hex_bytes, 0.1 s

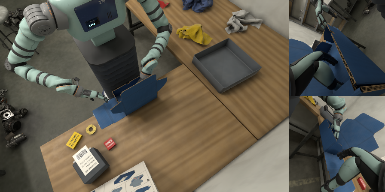R -311 828 402, 25 97 -6, 95 -25 -16, 81, tips 13 -11 103, 18 90 104, 4 89 105. L -69 856 450, 16 96 -23, 75 3 66, 64, tips 7 -2 104, 16 -77 105, 3 -79 105. Base. Camera 1710, -6 89 45, 100 6 0

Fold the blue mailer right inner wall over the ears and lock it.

83473585C7617C889001E8008008008008008008008008008008008008008008002AD800800800800800800800800800800800800
